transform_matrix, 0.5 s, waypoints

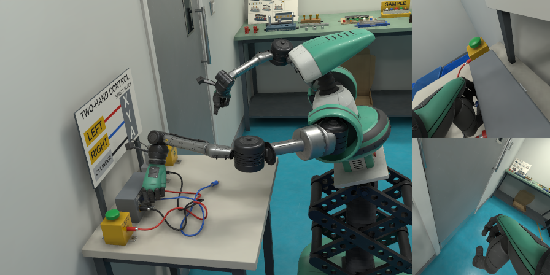R 585 -209 98, 25 5 -97, 18 -98 0, 14, tips 17 27 107, 17 68 108, 7 43 74, -10 40 66, -21 39 60. L 680 393 29, 12 -10 -99, 7 -99 11, 0, tips 14 -36 105, 18 -58 108, 6 -45 63, -10 -43 55, -22 -42 51. Base. Camera 83 1609 892, 26 -86 -43, -96 -24 -12
right matrix: 0.951 0.180 0.252 0.585 0.173 -0.984 0.049 -0.209 0.257 -0.003 -0.967 0.098; gripper: 0.014; thumb: 0.017 0.027 0.107; index: 0.017 0.068 0.108; middle: 0.007 0.043 0.074; ring: -0.010 0.040 0.066; little: -0.021 0.039 0.060
left matrix: 0.990 0.074 0.119 0.680 0.086 -0.992 -0.098 0.393 0.111 0.107 -0.988 0.029; gripper: 0.000; thumb: 0.014 -0.036 0.105; index: 0.018 -0.058 0.108; middle: 0.006 -0.045 0.063; ring: -0.010 -0.043 0.055; little: -0.022 -0.042 0.051
base: 0.000 0.000 0.000

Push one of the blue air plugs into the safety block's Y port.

right matrix: 0.951 0.180 0.251 0.586 0.173 -0.984 0.049 -0.209 0.256 -0.003 -0.967 0.098; index: 0.017 0.067 0.108; middle: 0.007 0.043 0.075; ring: -0.010 0.040 0.065; little: -0.022 0.039 0.059
left matrix: 0.992 0.067 0.111 0.677 0.078 -0.992 -0.100 0.390 0.104 0.108 -0.989 0.026; thumb: 0.021 -0.060 0.088; index: 0.024 -0.033 0.088; middle: 0.006 -0.044 0.063; ring: -0.010 -0.042 0.056; little: -0.021 -0.042 0.051
